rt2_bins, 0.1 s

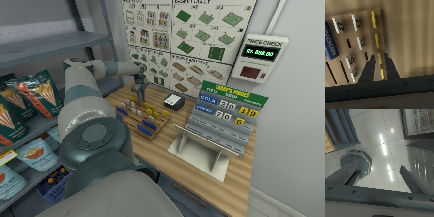R 457 -390 351, 0 0 -100, 0 -100 0, 128. L 377 792 59, 0 0 -100, 91 42 0, 27. Base. Head 57 41. Camera 99 73 640, 41 64 -65, 84 -54 0

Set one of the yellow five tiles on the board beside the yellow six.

0 128 128 128 128 128 128 0 128 128 128 128 128 128 201 128 128 128 128 128
